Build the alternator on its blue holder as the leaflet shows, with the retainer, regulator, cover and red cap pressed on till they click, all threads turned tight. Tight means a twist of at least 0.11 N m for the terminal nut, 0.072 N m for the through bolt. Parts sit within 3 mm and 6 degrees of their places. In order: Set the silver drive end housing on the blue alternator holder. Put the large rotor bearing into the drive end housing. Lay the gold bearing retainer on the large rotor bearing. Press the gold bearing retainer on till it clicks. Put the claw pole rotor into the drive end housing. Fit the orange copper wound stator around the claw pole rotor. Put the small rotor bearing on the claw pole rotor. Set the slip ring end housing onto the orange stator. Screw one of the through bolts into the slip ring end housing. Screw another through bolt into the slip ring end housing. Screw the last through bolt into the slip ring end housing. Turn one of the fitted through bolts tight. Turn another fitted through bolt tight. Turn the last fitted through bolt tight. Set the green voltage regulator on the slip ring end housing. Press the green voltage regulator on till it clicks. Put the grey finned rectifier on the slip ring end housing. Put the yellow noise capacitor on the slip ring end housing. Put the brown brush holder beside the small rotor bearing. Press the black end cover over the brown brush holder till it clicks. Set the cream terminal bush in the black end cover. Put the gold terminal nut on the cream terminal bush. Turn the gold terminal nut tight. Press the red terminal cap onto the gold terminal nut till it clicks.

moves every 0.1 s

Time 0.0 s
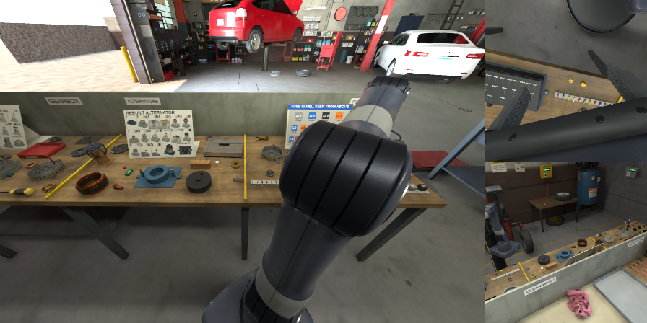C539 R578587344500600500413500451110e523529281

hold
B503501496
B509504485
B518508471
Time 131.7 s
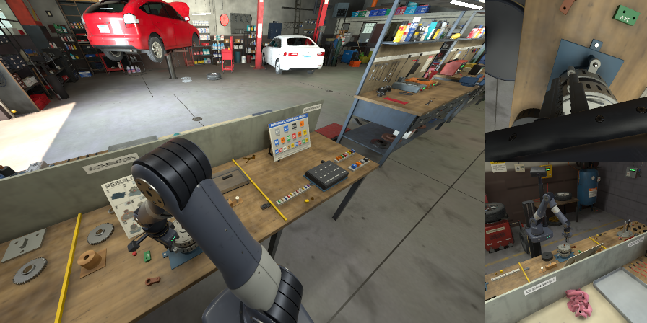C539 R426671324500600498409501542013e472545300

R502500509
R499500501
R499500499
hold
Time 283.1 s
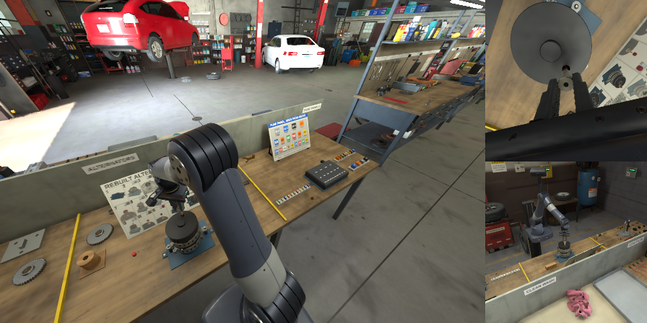C539 R431649353500600499401500517021e482542306

R501505500
R501505500
R501505499
R501505499
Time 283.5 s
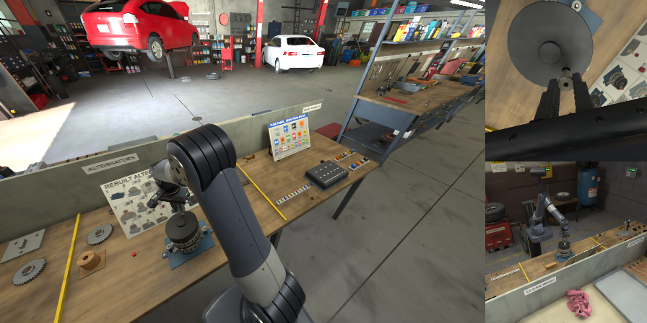C539 R431652353500600499401500517021e481543307

R501505500
R501505500
R501505500
R501505500
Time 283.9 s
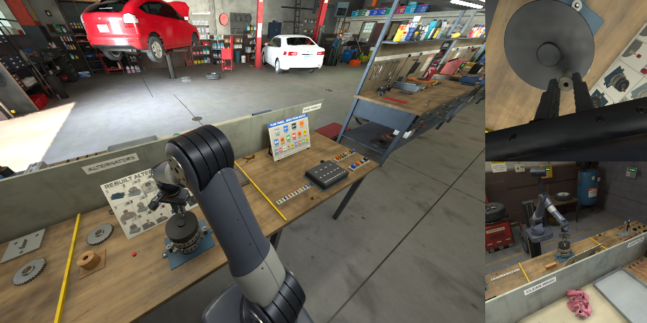C539 R431655353500600499401500517021e480544308

R501505500
R502505500
R502505499
R501505499
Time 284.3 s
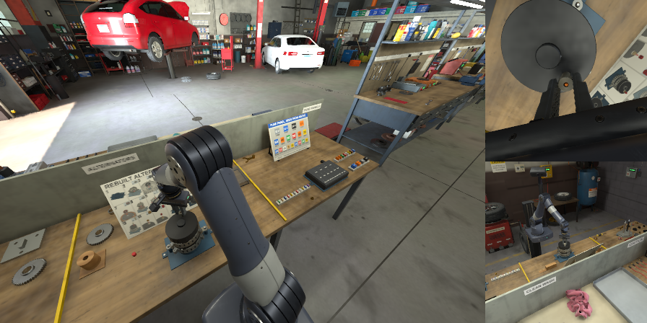C539 R432657353500600499401500517021e480544308

R501505500
R501505500
R501505500
R501505500
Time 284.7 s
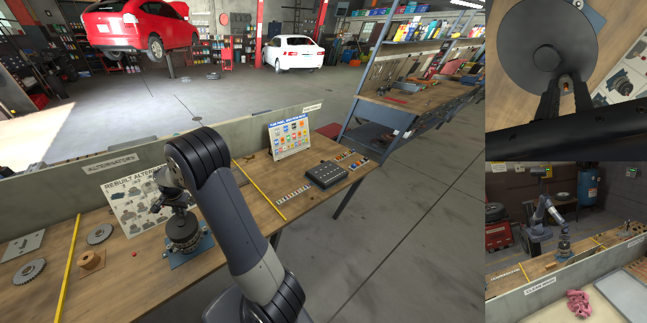C539 R432660353500600499401500517021e478545309

R501505500
R501505499
R501504499
hold
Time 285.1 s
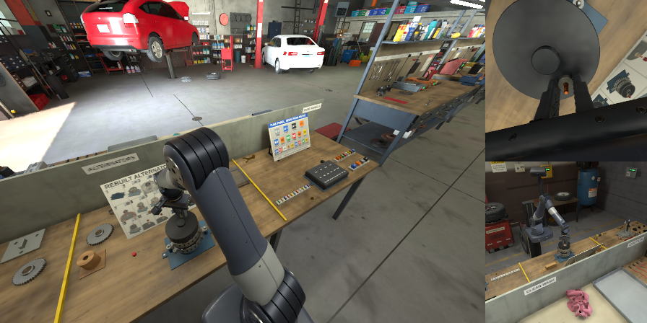C539 R431661353500600499401500517021e478546310

hold
R501501500500500500510
R501500500
hold
hold
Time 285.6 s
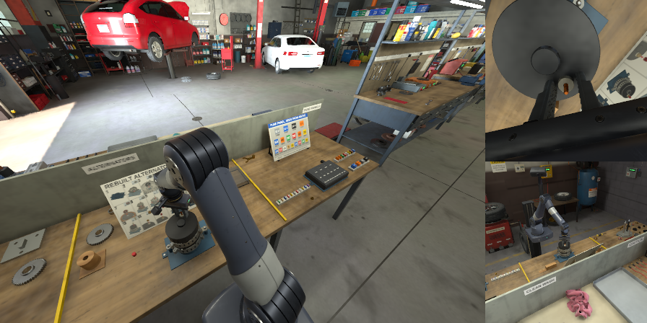C539 R432662353500600499401500517031e478546310

hold
hold
R502483500
R507469501
R523472507500498500500
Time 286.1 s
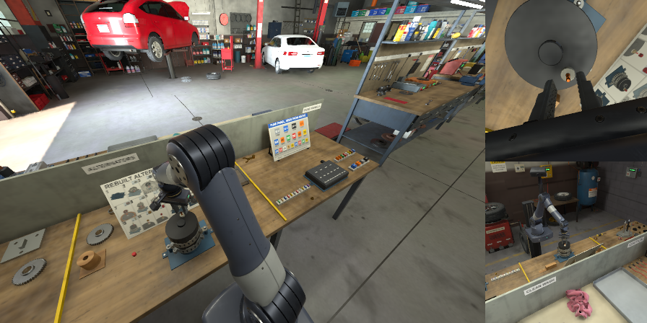C539 R434653353500600500401500517031e481544308

R539485513500496500500
R548497516500495500500
R550506516500494500500
R550510516500494499500
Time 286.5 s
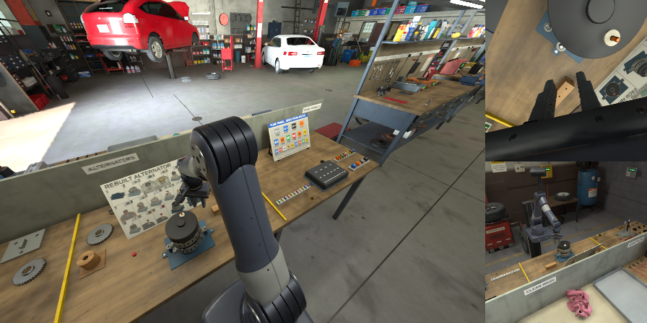C539 R454653360500600499400500509031e491540308

R549511516500493499500
R550512516501492500500
R550512516500492500500
R550511516500492499500
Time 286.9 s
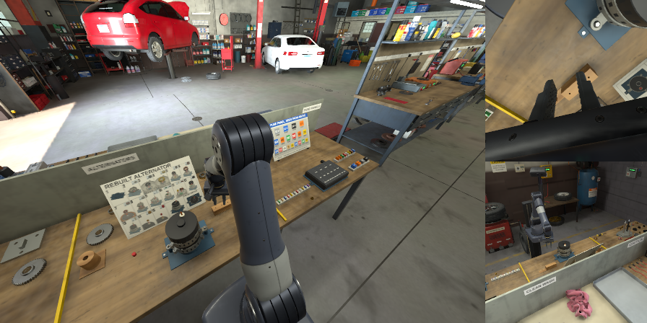C539 R475659367500600499400500497031e498540312

R550512517500492499500
R549512516500492500500
R550512516501491500500
R550511515501491499500
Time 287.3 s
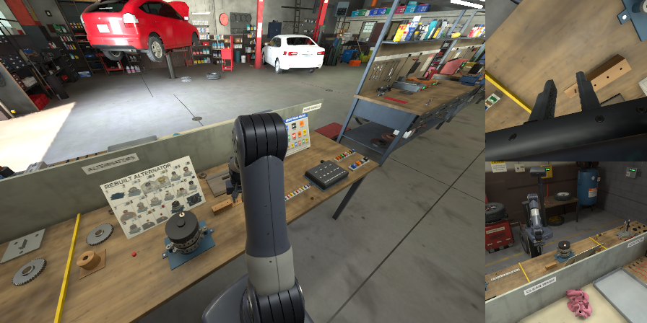C539 R497664374499600500401499484031e507541318

R550511516500491499500
R549511516500490499500
R550512516500490499500
R549512516500490500500
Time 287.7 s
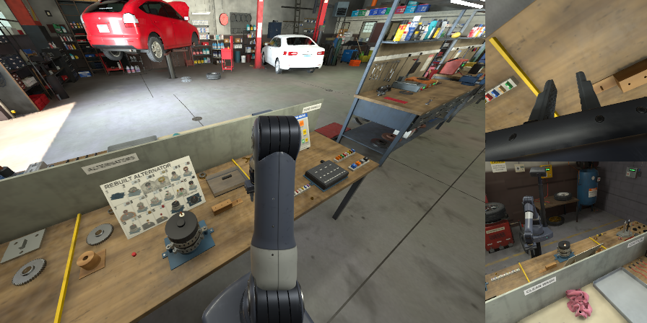C539 R518669381500600499405499469031e516545326

R549511516501490500500
R549511516501491499500
R548511516500491499500
R548512516500490500500
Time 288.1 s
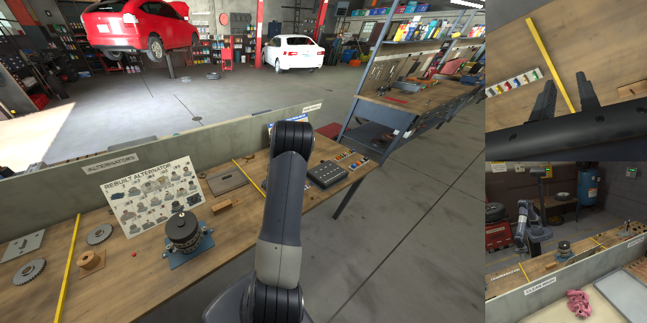C539 R540674388499600499410499456031e527552332

R549512516501490500500
R549511516501491499500
R550511516500491499500
R550511516500491499500
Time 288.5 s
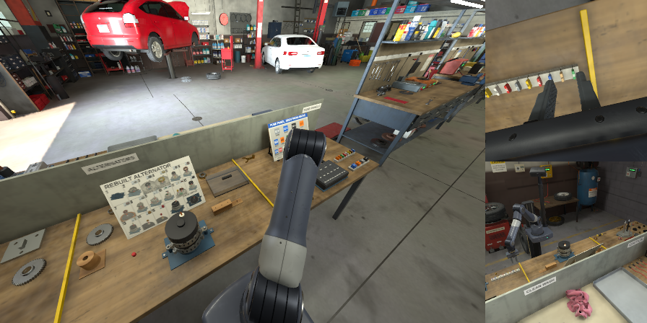C539 R561680395499600499418499443031e539560338

R549512515500492499500
R548511515500492500500
R548511516501493500500
R549511516501493499500
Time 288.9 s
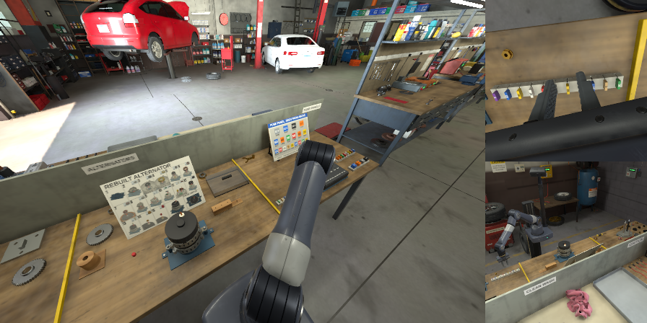C539 R583685402499600500425499434031e551572342

R548512515500493499500
R548512515500494500500
R545514515501495500500
R533518511501496499500
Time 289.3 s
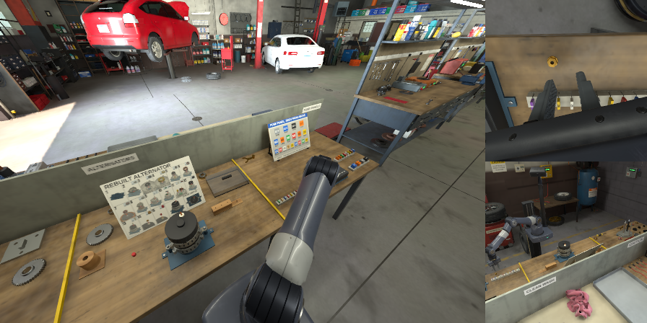C539 R603691409499600500431499428031e562590346

R519521506500497499500
R508516502
R503508501
R501502500
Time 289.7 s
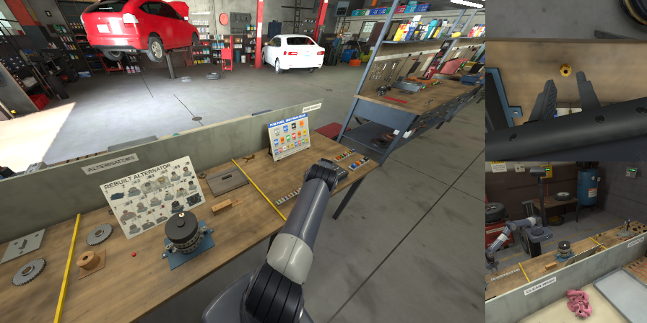C539 R607697410500600499433499426031e565600347

hold
hold
hold
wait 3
R498498499
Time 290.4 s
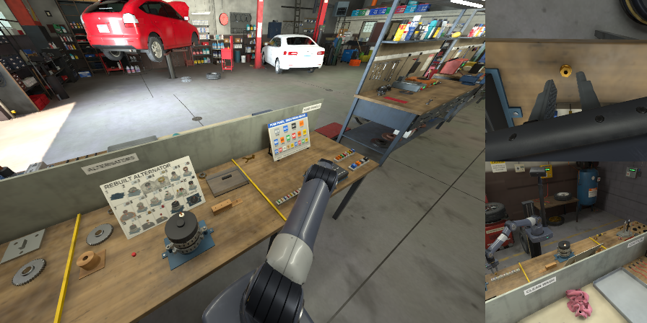C539 R607697410500600499432499426031e565600347

hold
hold
hold
R501508498
R503516496
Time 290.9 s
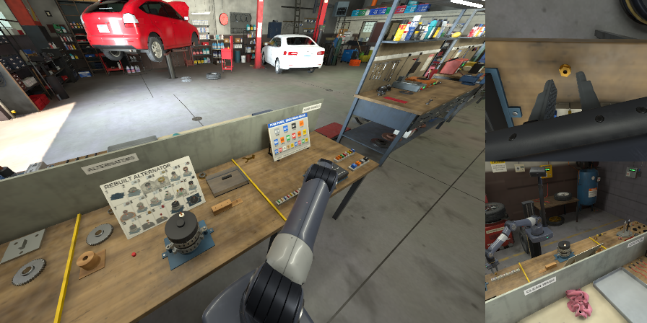C539 R607698410500600499432499426031e565601347

R502516496
R500510499501500500500
R499506499
R500502499
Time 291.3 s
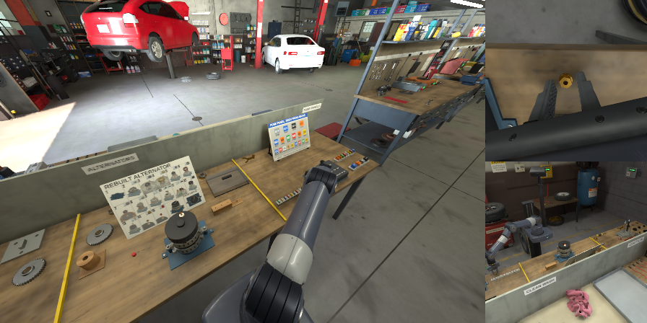C539 R607704409500600500432500426031e566604347

hold
hold
R499499499500500500469
hold
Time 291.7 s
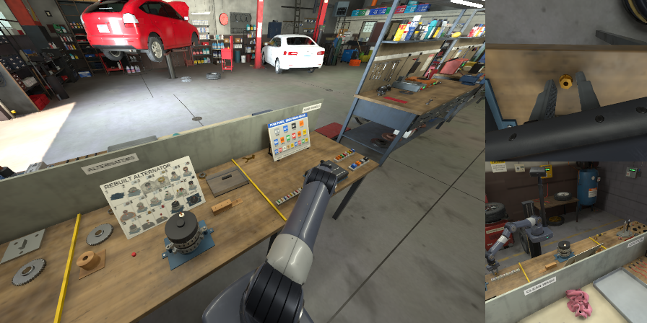C539 R607704409500600500432500426025e566604347

hold
hold
hold
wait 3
R499483499
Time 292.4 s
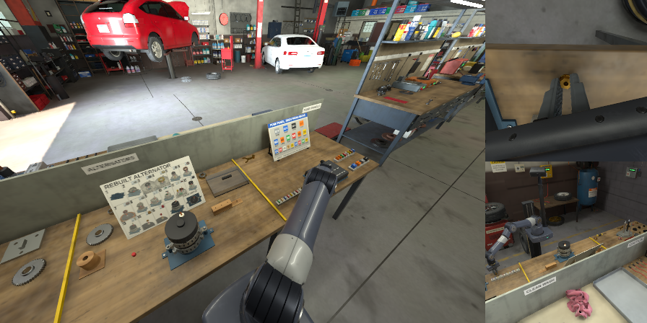C539 R607704409499600500432500426014e566604347

R496467498
R484462495
R470467490
R460476486
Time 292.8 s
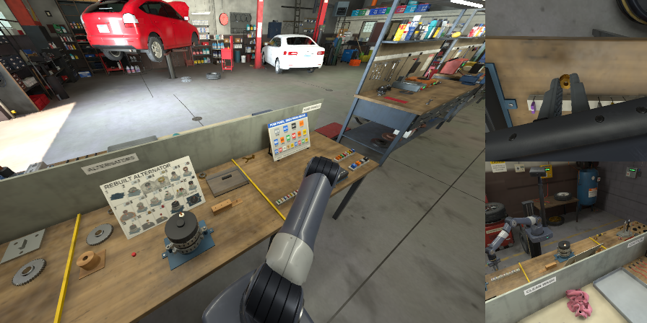C539 R600690407500600500432500426014e562588345

R454484484500499500500
R451487483
R450487483
R450487483
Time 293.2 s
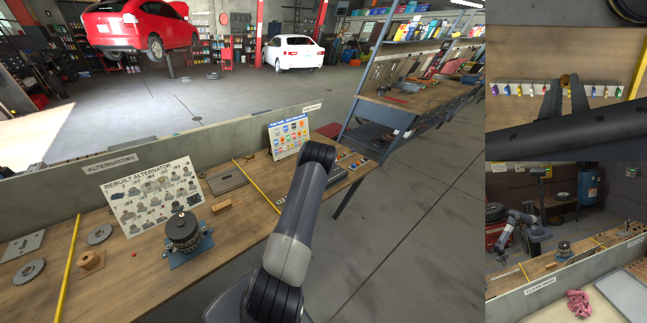C539 R580684400500600501433501426014e551571342

R451488484
R451488484
R450488483500499501500
R450487483
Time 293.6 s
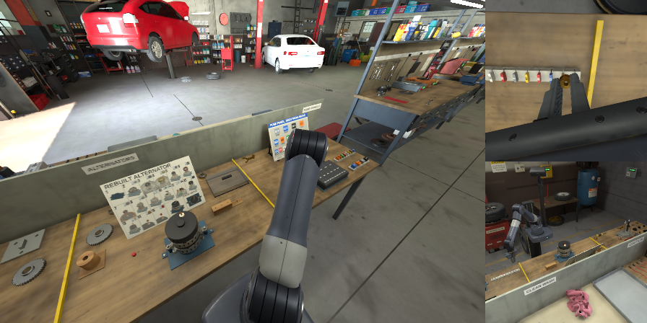C539 R558679393500600501433500425014e539559337

R451487483
R451488483
R451488483
R451488484499499500500
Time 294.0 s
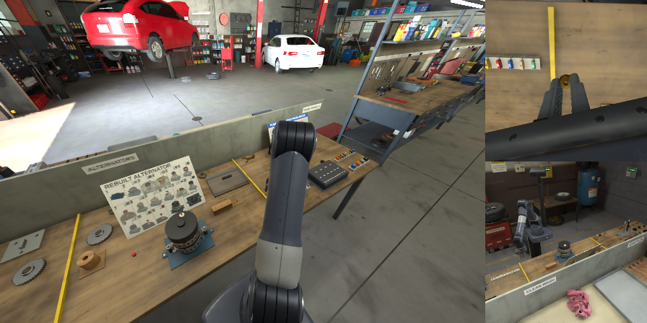C539 R537674386500600501434500425014e527551331

R451488484
R450488483500499501500
R451488483
R452488484
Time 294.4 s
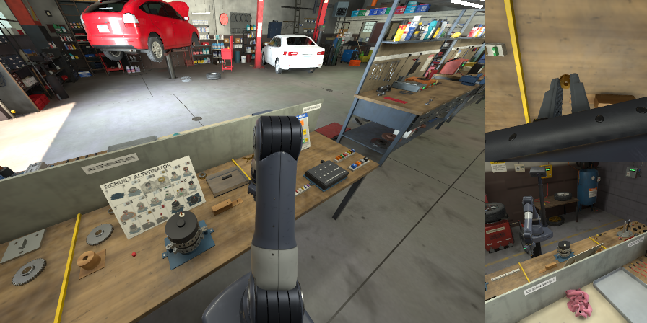C539 R515669379500600500435500424014e516545325

R451488484
R451488483
R451488483
R451488484500499500500
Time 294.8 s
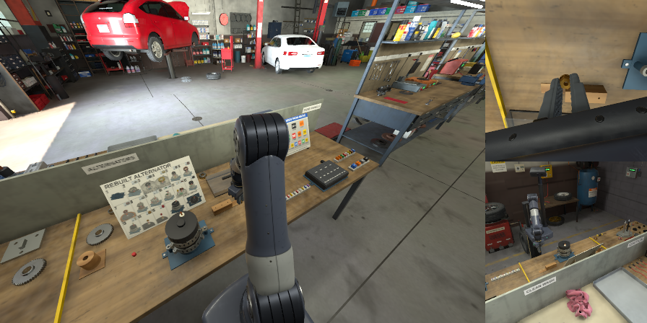C539 R494664372500600500435500424014e506541318

R451488484
R451487484
R452487484
R452488484
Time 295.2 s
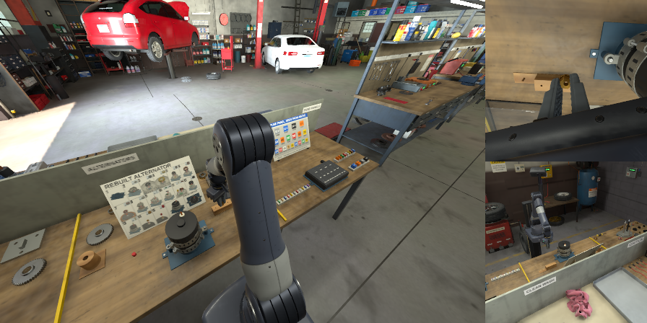C539 R472658366501600501435501424014e498540312

R451488484500499501500
R451488484
R452488484
R452489484
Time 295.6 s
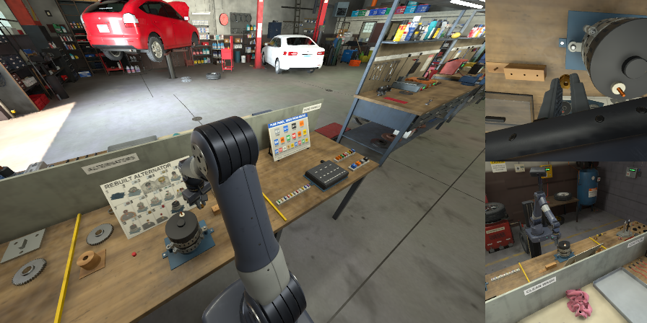C539 R450653359501600501436501423014e490540307

R453490484
R461496486
R472503490
R484504495
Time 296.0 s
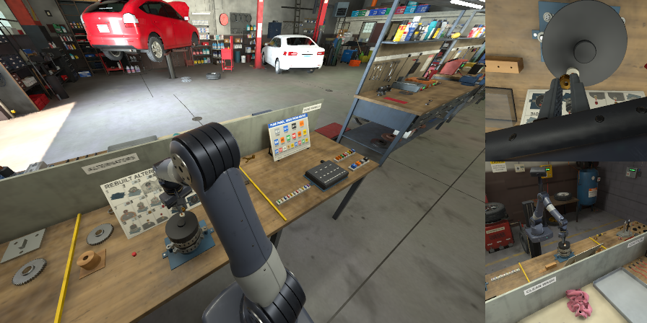C539 R433652353501600501436501423014e482542306

R492501498
R498500499
hold
hold
hold
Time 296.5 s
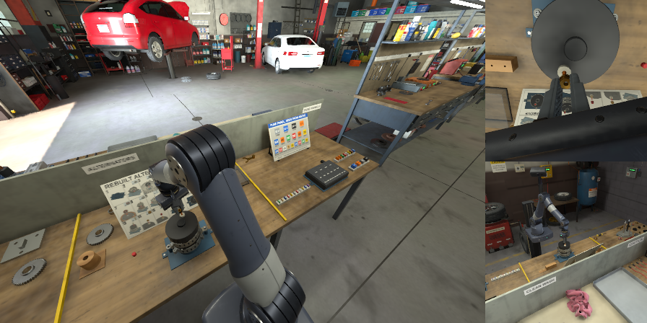C539 R431652353500600500436500423014e481543306

hold
hold
hold
R503500500
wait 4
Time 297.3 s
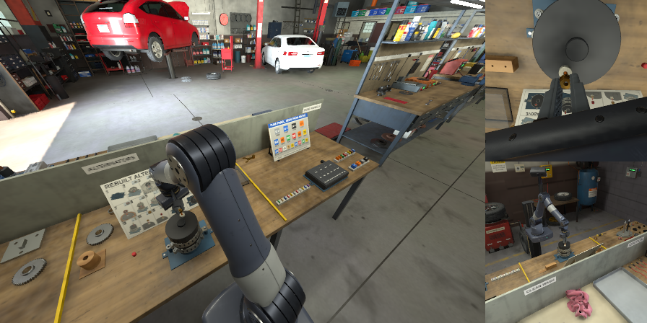C539 R431652353500600500436500423014e481543306

R502501500
R503504500
R503505500
R502505500
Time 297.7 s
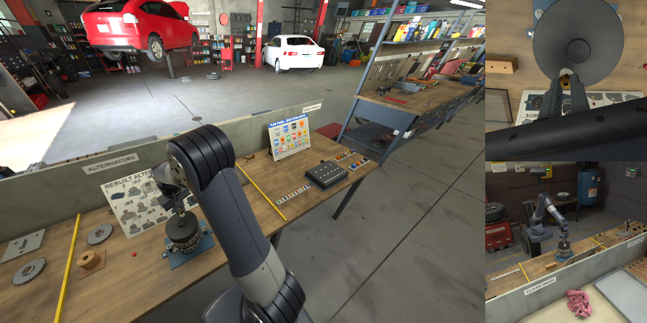C539 R432654353500600501436500423014e481543307

R501505500
R501499500
hold
hold
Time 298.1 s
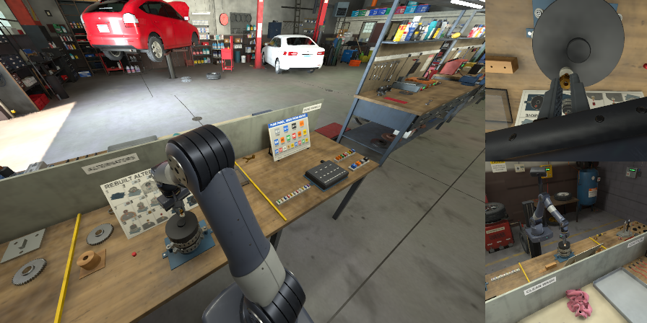C539 R432654353500600500436500423014e481543307

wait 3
R502498499
hold
R501498499
R500498499499500500500
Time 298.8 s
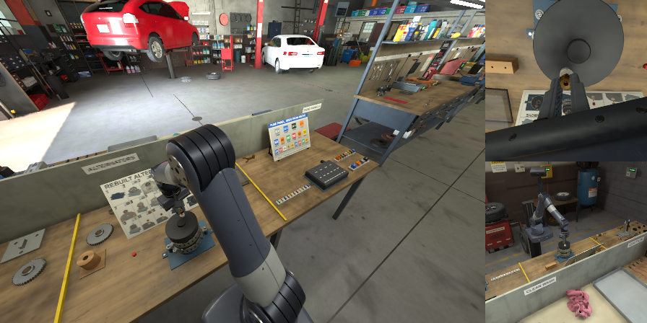C539 R432654353500600500436500423014e481543307

hold
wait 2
R501500500
R501501500
R501502500
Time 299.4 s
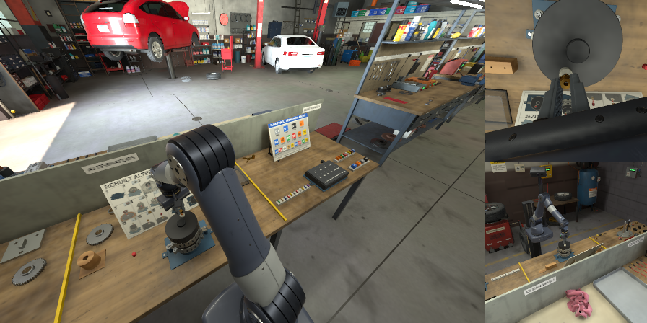C539 R432654353500600500436500423014e481543307

R502504500
R502505499
R501499499
R502496499500500500500
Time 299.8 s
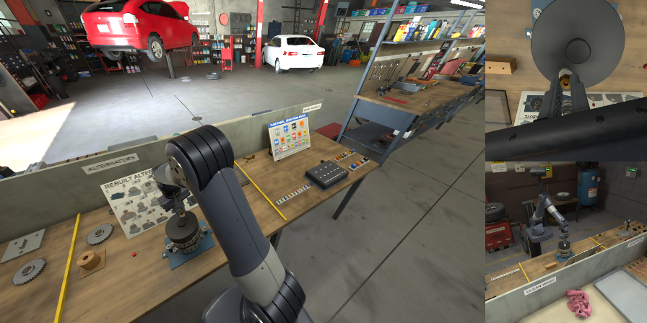C539 R432655353500600500436500423014e480544307

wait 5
R501501499
hold
R502502499
hold
hold
hold
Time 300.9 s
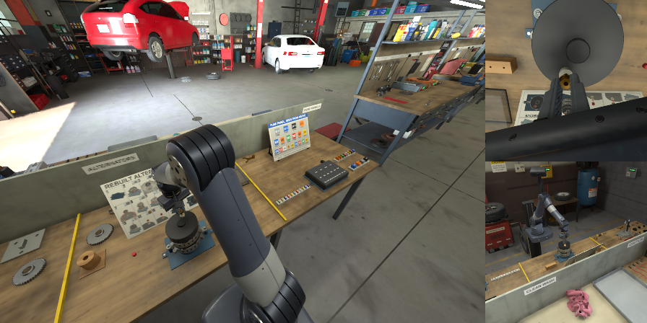C539 R432654353499600500436500423014e481543307

hold
R501502498
R501502499
hold
R502501500
R502501499
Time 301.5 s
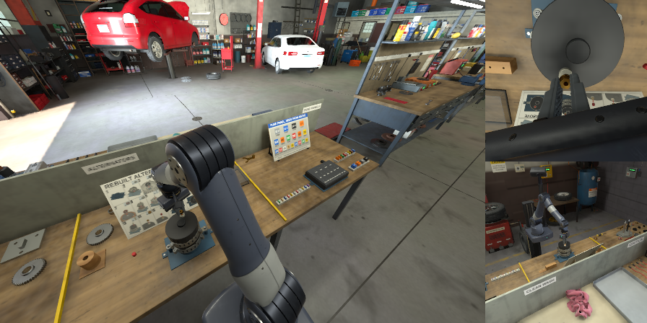C539 R432655353500600500436500423014e481544307

hold
R501501500
R501501500
R501501500
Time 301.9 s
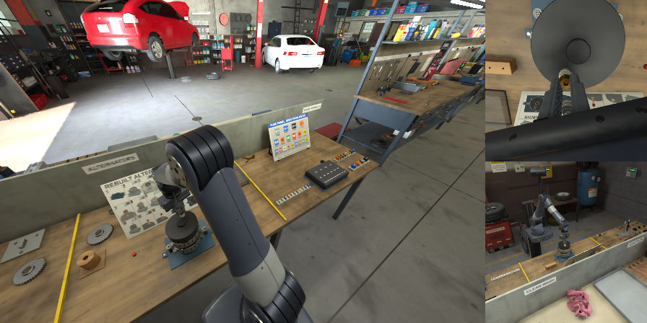C539 R432655353500600500436500423014e480544308

R501501500
R501502500
R501502499
R501502499
